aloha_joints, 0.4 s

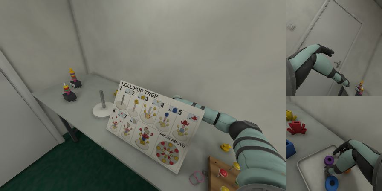R joints 45 73 -39 91 68 -46 86, 626 -376 25, 24 43 -87, 88 -48 1, 27, tips 13 12 105, 13 67 106, 6 37 62. L joints -34 21 73 139 126 -32 37, 258 485 299, 88 -48 0, -44 -80 -41, 81, tips 13 10 103, 18 -89 104, 3 -89 105. Torso joints 175. Base. Head -24 24. Camera 191 -38 507, 73 -37 -58, -40 -91 9
[-0.596, 0.370, 1.280, 2.425, 2.203, -0.561, 0.643, 1.00, 0.013, 0.010, 0.103, 0.018, -0.089, 0.104, 0.003, -0.089, 0.105, 0.778, 1.282, -0.677, 1.585, 1.181, -0.810, 1.495, 0.34, 0.013, 0.012, 0.105, 0.013, 0.067, 0.106, 0.006, 0.037, 0.062, 0.175, 0.000, 0.000, 0.000, -0.420, 0.418]

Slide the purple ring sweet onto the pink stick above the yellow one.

[-0.595, 0.369, 1.280, 2.425, 2.203, -0.561, 0.642, 1.00, 0.013, 0.010, 0.103, 0.018, -0.089, 0.104, 0.003, -0.089, 0.105, 0.777, 1.258, -0.681, 1.572, 1.153, -0.806, 1.502, 0.34, 0.013, 0.012, 0.105, 0.013, 0.067, 0.106, 0.006, 0.037, 0.062, 0.175, 0.000, 0.000, 0.000, -0.420, 0.418]
